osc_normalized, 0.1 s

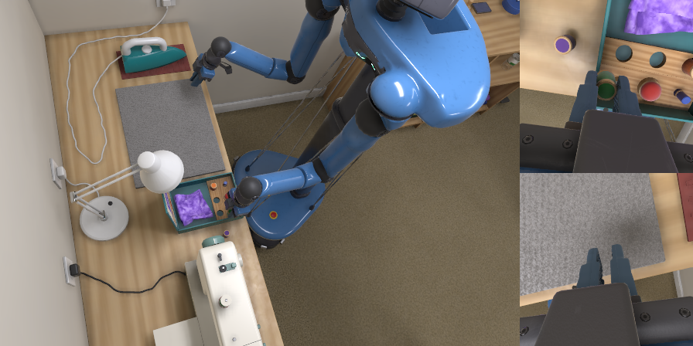R 458 -311 1019, 40 -4 -91, -9 -100 1, 14. L 458 254 995, 17 0 -99, 0 -100 0, 23. Base. Camera 730 617 2375, -28 -32 -91, -94 29 19

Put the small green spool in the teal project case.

[0.000, 0.000, 0.000, 0.000, 0.000, 0.000, 0.70, 0.039, -0.130, -0.008, 0.000, 0.000, 0.000, 0.99, 0.000, 0.000, 0.000]
